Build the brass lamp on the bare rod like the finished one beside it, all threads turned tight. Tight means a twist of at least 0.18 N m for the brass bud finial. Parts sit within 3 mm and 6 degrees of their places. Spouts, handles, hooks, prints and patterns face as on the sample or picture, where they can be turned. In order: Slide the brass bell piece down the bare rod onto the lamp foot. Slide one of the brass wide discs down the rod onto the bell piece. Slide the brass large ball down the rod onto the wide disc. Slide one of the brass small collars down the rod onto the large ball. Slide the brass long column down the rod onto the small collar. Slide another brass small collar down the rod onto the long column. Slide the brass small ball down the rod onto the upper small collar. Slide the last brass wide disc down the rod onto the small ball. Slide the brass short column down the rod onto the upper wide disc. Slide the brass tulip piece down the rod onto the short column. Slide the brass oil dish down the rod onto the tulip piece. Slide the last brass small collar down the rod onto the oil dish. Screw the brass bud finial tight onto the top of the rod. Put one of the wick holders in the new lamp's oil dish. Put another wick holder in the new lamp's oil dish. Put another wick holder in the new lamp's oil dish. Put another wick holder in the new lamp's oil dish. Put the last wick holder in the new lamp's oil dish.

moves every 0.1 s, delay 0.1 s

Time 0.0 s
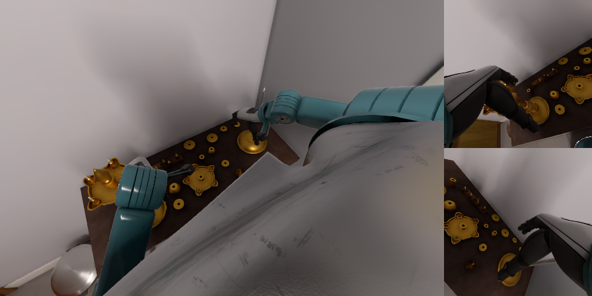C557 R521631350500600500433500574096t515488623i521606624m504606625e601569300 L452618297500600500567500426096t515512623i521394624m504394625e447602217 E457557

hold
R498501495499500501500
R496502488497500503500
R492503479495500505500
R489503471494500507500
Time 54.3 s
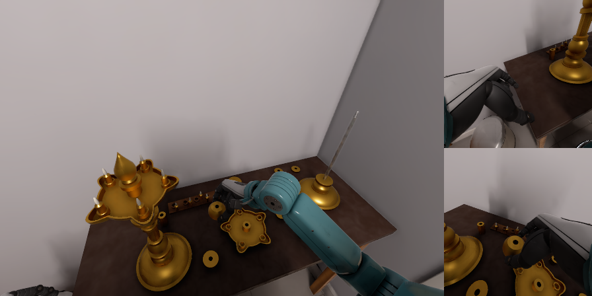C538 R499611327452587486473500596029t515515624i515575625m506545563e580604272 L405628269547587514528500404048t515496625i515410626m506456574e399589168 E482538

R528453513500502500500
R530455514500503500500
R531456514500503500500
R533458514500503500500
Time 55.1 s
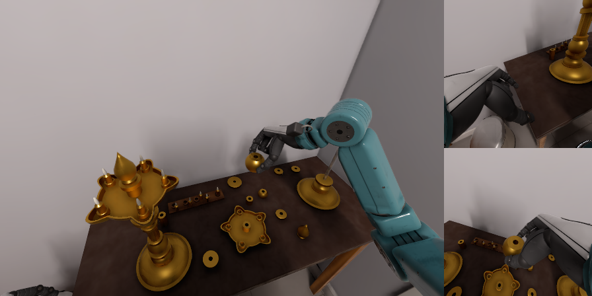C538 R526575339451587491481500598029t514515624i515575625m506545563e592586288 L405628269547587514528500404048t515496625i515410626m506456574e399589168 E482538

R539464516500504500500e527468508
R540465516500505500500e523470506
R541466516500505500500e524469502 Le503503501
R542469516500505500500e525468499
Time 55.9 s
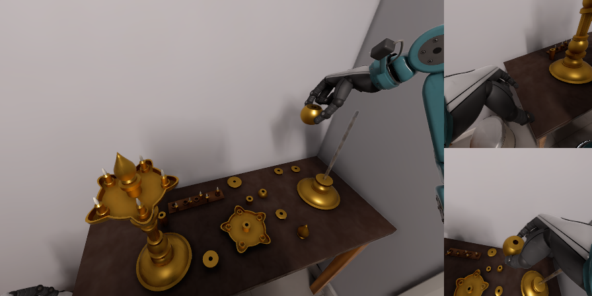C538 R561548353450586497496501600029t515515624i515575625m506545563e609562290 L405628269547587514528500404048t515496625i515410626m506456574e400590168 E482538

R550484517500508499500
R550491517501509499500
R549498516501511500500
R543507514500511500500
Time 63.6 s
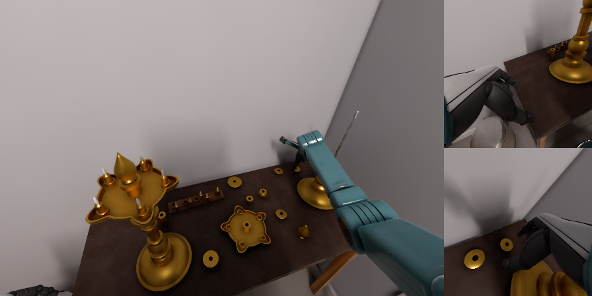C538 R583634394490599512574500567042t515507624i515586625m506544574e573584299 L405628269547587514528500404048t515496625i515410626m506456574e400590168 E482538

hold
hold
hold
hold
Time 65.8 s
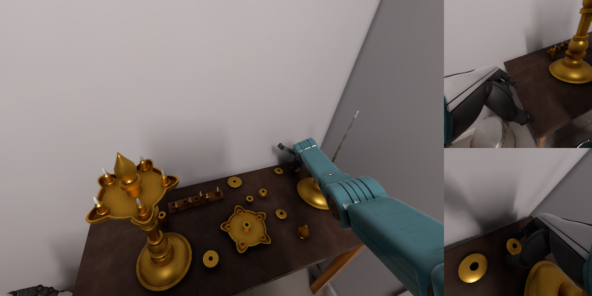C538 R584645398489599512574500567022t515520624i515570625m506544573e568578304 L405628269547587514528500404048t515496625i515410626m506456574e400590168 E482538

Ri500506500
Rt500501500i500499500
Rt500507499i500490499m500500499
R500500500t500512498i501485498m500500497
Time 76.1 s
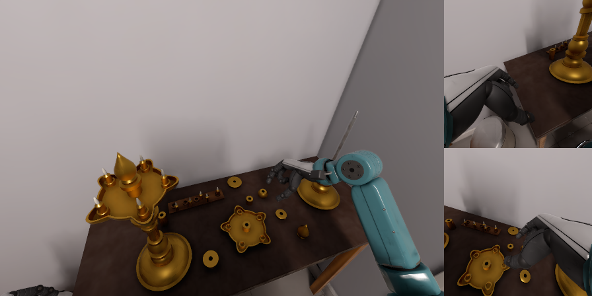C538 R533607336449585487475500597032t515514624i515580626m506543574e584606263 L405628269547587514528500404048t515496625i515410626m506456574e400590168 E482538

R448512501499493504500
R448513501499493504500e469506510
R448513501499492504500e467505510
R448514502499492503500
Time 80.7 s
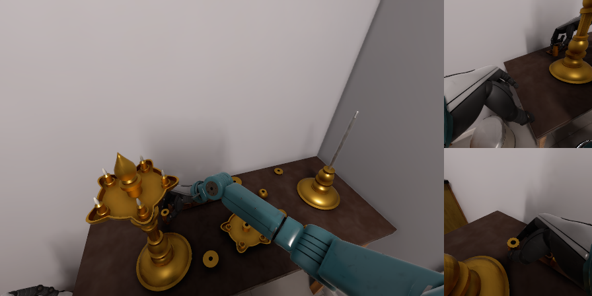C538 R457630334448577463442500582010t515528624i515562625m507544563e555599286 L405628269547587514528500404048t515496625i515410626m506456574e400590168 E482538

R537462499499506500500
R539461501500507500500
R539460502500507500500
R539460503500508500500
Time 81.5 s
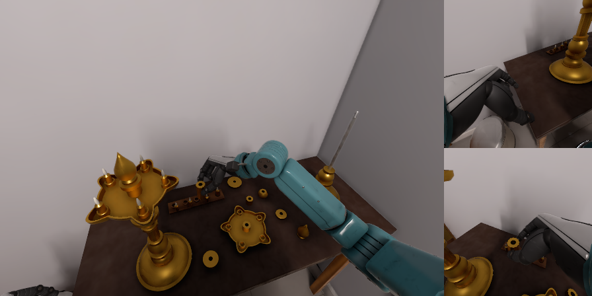C538 R489597336440577476463500593010t515528624i515562625m507545563e581595286 L405628269547587514528500404048t515496625i515410626m506456574e400590168 E482538

R540462506499512500500
R540462506499512500500
R540462506500512500500
R540463507500513500500
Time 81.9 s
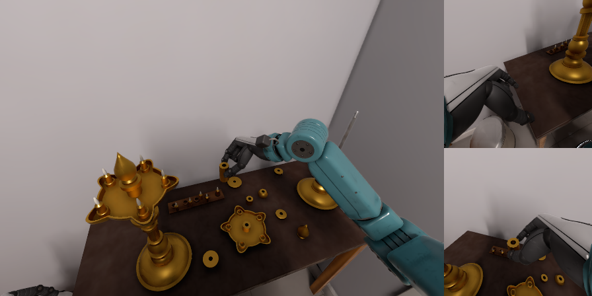C538 R506581338437577487480500598010t515528624i515562625m507545563e590589287 L405628269547587514528500404048t515496625i515410626m506456574e400590168 E482538

R540464507500513500500
R541464507500514500500
R541464508500514500500
R542466508500515500500
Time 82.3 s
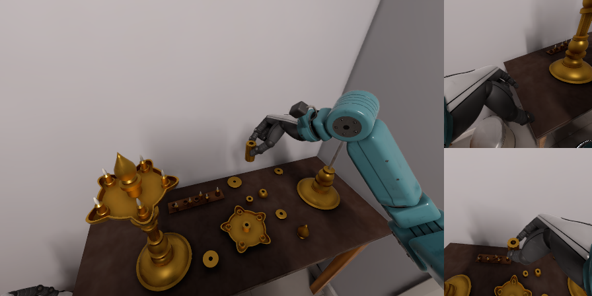C538 R524566342436576500500500600010t515528624i515562625m507545563e599580288 L405628269547587514528500404048t515496625i515410626m506456574e400590168 E482538

R542467509500515500500
R543468509500515500500
R544469510500516500500
R545471510500517500500
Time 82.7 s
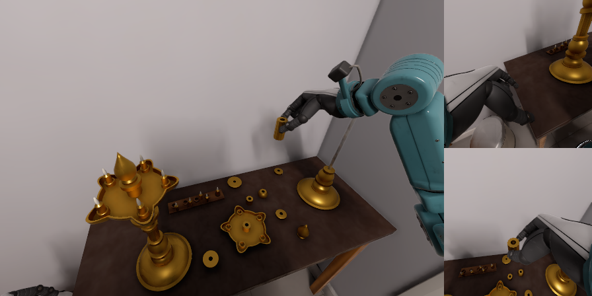C538 R542552346437576514522500598010t515528624i515562625m507545563e606572288 L405628269547587514528500404048t515496625i515410626m506456574e400590168 E482538

R546473511500517499500e523471493
R547476512500517499500e523471490
R548480513500518500500e518478490
R548485514500518500500e513487491
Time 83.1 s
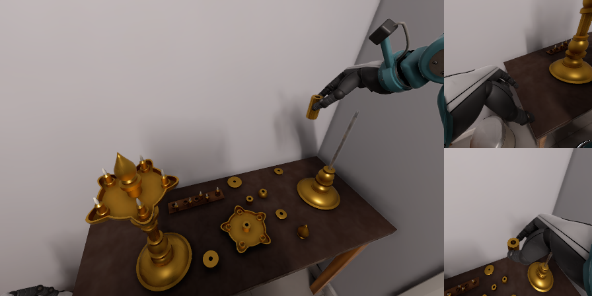C538 R562541351443577529546500589010t515528624i515562625m507545563e614561285 L405628269547587514528500404048t515496625i515410626m506456574e400590168 E482538

R549491515500518500500
R549499517500517500500
R548507518500516499500
R541513517500513499500
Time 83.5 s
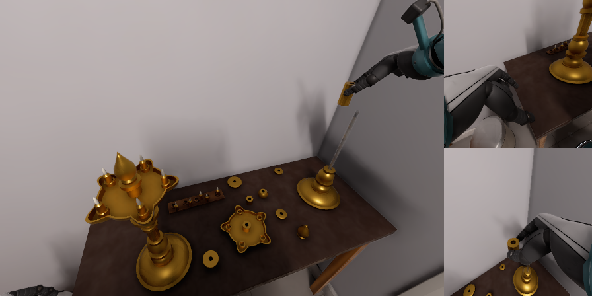C538 R583539358452576543567501575010t515528624i515562625m507545563e617559281 L405628269547587514528500404048t515496625i515410626m506456574e400590168 E482538

R532515515500511499500
R522514511500507500500
R513510507500504500500
R506505503
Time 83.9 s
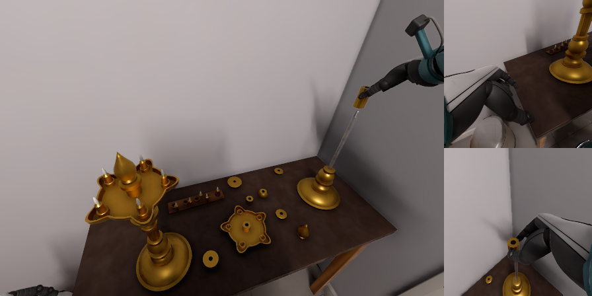C538 R596544364458577548576501565010t515528624i515562625m507545563e617562279 L405628269547587514528500404048t515496625i515410626m506456574e400590168 E482538

Rt503514496
R500499500501501500500
hold
hold
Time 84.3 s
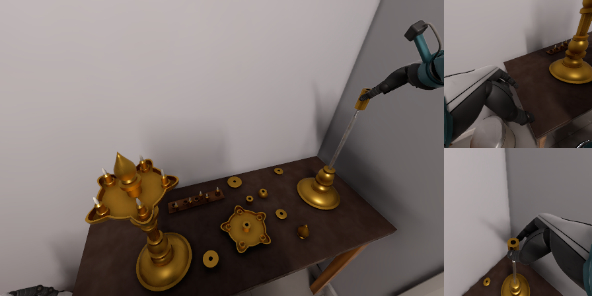C538 R597545365459576550577500564010t515528624i515562625m507545563e617563279 L405628269547587514528500404048t515496625i515410626m506456574e400590168 E482538

hold
R500502500
R499504500
R499506500
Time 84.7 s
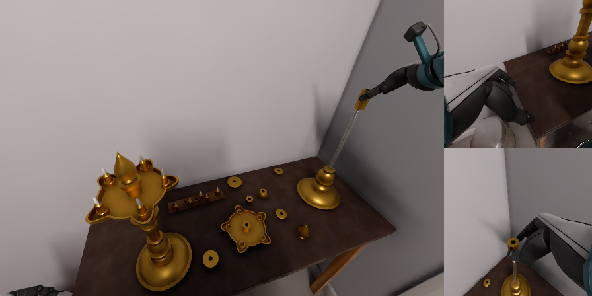C538 R597546365459576550577500564010t516528624i515562625m507545563e617564279 L405628269547587514528500404048t515496625i515410626m506456574e400590168 E482538

R499506500
R500505500
R500505500
R500504500
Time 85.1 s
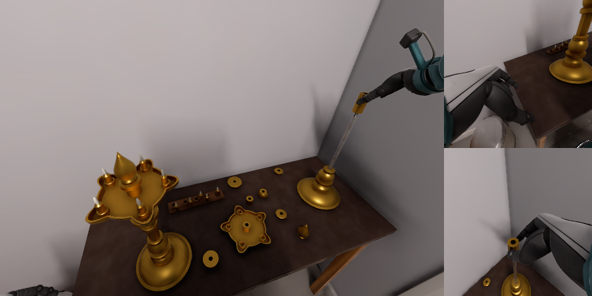C538 R597548365459576550577500564010t516528624i515562625m507545563e617566278 L405628269547587514528500404048t515496625i515410626m506456574e400590168 E482538

R500502500
hold
hold
R500504500
R500509500
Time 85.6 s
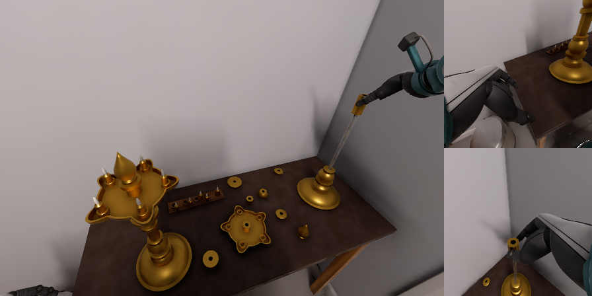C538 R597549365459576550577500564010t516528624i515562625m507545563e616567278 L405628269547587514528500404048t515496625i515410626m506456574e400590168 E482538

R500513500
R500518500
R500531500
R500543500
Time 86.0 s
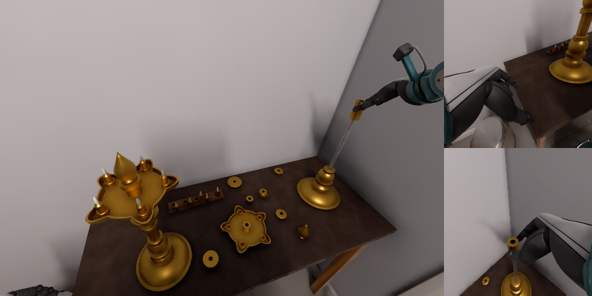C538 R597556365459576550577500564010t516527624i515562625m507545563e615573275 L405628269547587514528500404048t515496625i515410626m506456574e400590168 E482538

R500551500
R500552501
R500551501e490525478
R500551501
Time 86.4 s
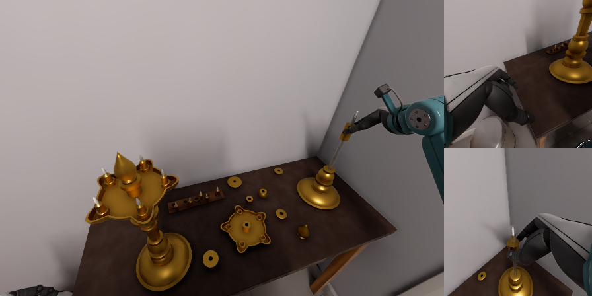C538 R597577365459576550577500564011t515527624i515561625m507545563e610586266 L405628269547587514528500404048t515496625i515410626m506456574e400590168 E482538

R500552500
R500550500
R500539501
R500526501
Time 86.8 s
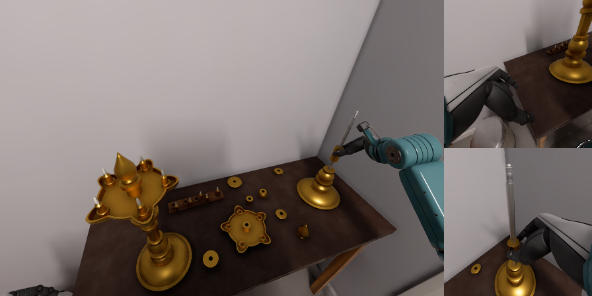C538 R597598365459576550577500564011t516527624i515561625m507545563e605595259 L405628269547587514528500404048t515496625i515410626m506456574e400590168 E482538

R500515500
R500509500
R500504501
hold
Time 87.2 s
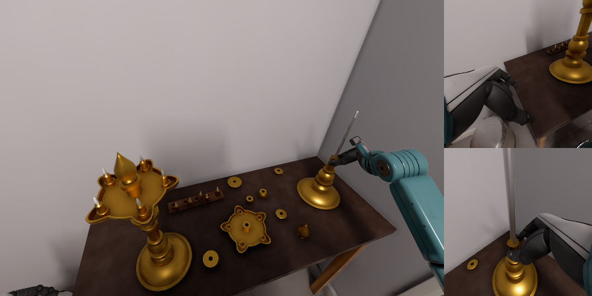C538 R597604365459576550577500564011t516527624i515561625m507545563e603596257 L405628269547587514528500404048t515496625i515410626m506456574e400590168 E482538

hold
Rt501511497i501490497
R500500501t500504499i500497499
R500499501t500499500i500501500
R500498500t500499500i500501500
R502496497t500499500i500502500
R505493493t500498500i500502500
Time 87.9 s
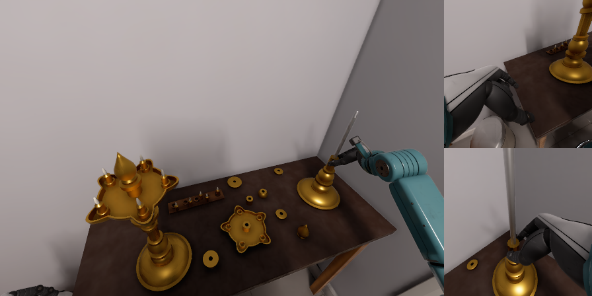C538 R597603365459576550577500564014t515525624i515563625m507545563e604596257 L405628269547587514528500404048t515496625i515410626m506456574e400590168 E482538

R505492487499504499500t500495500i500507500m500500502
R502491482497508498500t500490500i500513500m500498504
R497490476496511497500t500486500i500517500m500498507e500501494
R490490472494513496500t500490500i500513500m500499507
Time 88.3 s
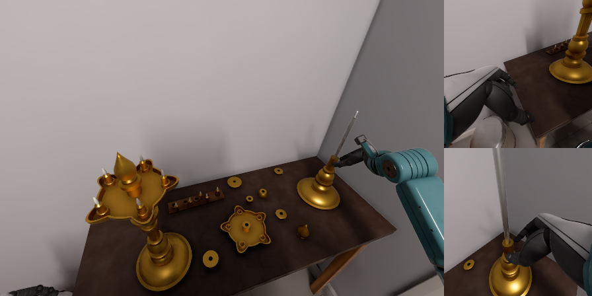C538 R599600358464578551582500558025t515518624i515573625m507543566e604596254 L405628269547587514528500404048t515496625i515410626m506456574e400590168 E482538

R476495474492513496500m499501506
R463502481491510495500
R456511496491503495500m500501502
R455519509491497495500
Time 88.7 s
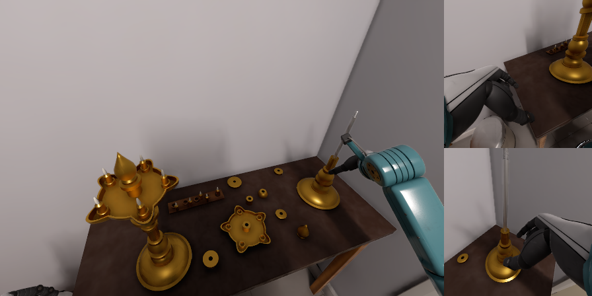C538 R588599349478586547590499544038t515510624i515583625m506544573e600598260 L405628269547587514528500404048t515496625i515410626m506456574e400590168 E482538

R459524520491493496500m500500501
R463526527492490496500e484498529
R468528532493489496500e484496528
R473529535493488495500
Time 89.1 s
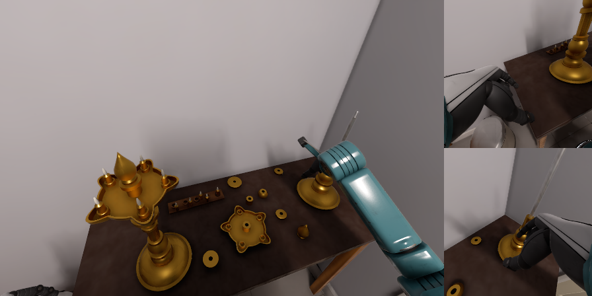C538 R571610358480592533585499553038t515510624i515583625m506544574e593597273 L405628269547587514528500404048t515496625i515410626m506456574e400590168 E482538

R479529539492488495500
R485529542492489494500
R490530543492490493500
R494529544491491492500
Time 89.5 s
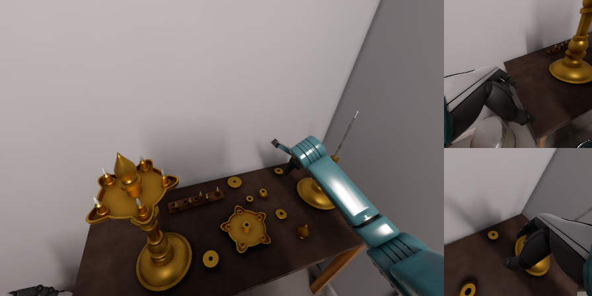C538 R563622374484597519575500566038t515510624i515583625m506544574e583594286 L405628269547587514528500404048t515496625i515410626m506456574e400590168 E482538

R499526541491493492500
R502522536493495492500
R504516527495497493500
R503511518496498495500
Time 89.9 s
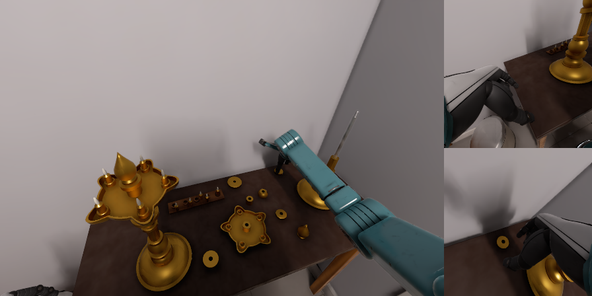C538 R564633390494600505569500573038t515510624i515583625m506544574e570584300 L405628269547587514528500404048t515496625i515410626m506456574e400590168 E482538

R502506509
hold
hold
hold
